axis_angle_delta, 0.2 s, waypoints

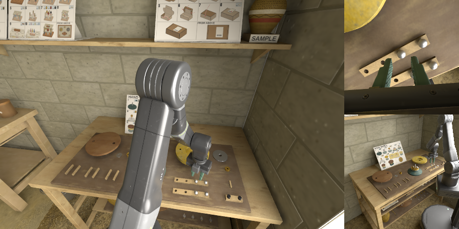R 219 -385 79, 0 0 -100, -89 -45 0, 32. Base. Camera -93 -48 730, 72 -44 -54, -52 -85 0

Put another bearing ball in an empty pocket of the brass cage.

position: 0.0 0.0 -1.9; rotation: 0.58 0.75 0.31 0.1
base: 0.0 0.0 0.0
